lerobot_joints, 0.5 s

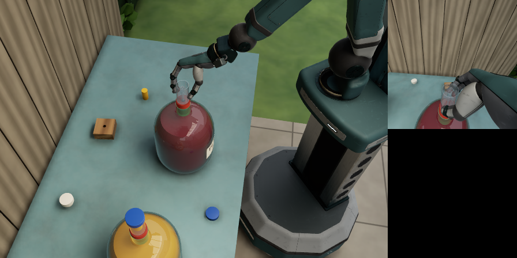R joints 26 3 138 -8 46, 499 -172 326, 45 26 -85, 49 -87 0, 31, tips 14 23 124, 24 69 125, 6 68 125. Torso joints 630. Base. Camera 822 515 1202, -27 -51 -81, -89 46 0
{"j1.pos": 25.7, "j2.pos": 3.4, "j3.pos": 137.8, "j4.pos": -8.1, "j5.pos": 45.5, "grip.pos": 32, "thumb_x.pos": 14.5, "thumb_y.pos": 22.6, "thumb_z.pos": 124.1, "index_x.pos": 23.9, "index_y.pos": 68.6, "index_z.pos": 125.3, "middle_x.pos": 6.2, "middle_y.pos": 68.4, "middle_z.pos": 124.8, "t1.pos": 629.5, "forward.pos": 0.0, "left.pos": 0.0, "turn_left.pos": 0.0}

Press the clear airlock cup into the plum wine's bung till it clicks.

{"j1.pos": 25.5, "j2.pos": 6.6, "j3.pos": 138.1, "j4.pos": -11.3, "j5.pos": 45.6, "grip.pos": 15, "thumb_x.pos": 21.9, "thumb_y.pos": 74.5, "thumb_z.pos": 96.6, "index_x.pos": 20.0, "index_y.pos": 39.6, "index_z.pos": 113.5, "middle_x.pos": 5.3, "middle_y.pos": 43.3, "middle_z.pos": 112.7, "t1.pos": 629.0, "forward.pos": 0.0, "left.pos": 0.0, "turn_left.pos": 0.0}
